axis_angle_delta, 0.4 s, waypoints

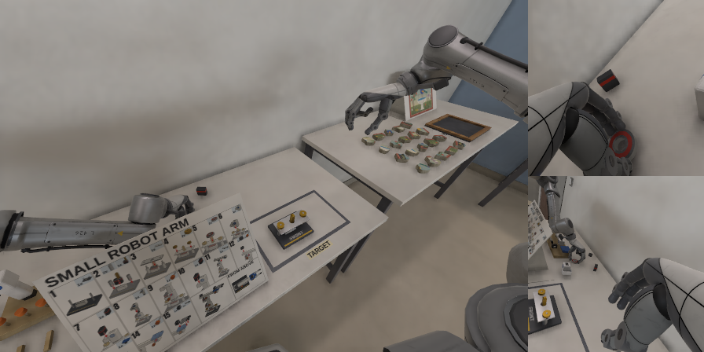R 621 -433 351, -9 26 -96, 50 85 18, 38, tips 14 23 134, 25 78 135, 7 77 136, -11 43 72. L 645 185 16, 2 -7 -100, -98 19 -3, 38, tips 13 -17 134, 26 -71 136, 7 -72 135, -11 -44 64. Base. Camera 137 -19 635, 74 -15 -66, -20 -98 0

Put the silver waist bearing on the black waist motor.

right position: 0.1 0.0 -0.1; gripper: 3.8; thumb: 0.0 0.0 0.0; middle: 0.0 0.1 0.0; ring: 0.0 0.0 -0.1
left position: 0.1 0.0 2.3; rotation: 0.05 -0.99 0.09 0.4; gripper: 2.3; thumb: 0.1 -1.5 -0.2; index: -0.2 0.9 -0.2; middle: 0.0 0.5 -0.2; ring: 0.0 -0.2 -0.4
base: 0.0 0.0 0.0
